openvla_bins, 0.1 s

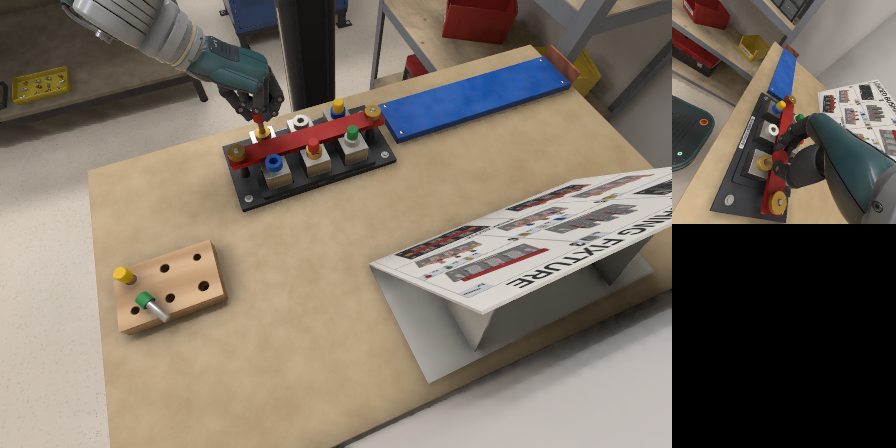R -131 -184 570, 6 50 86, 98 -20 5, 12, tips 15 34 124, 24 60 125, 6 61 125, -10 43 56, -22 42 51. Base. Camera 1386, 0 -46 -89

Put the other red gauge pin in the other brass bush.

128 128 130 128 128 128 1 128 128 128 128 128 128 128 128 128 128 128 128 128 128 128 128 128 128
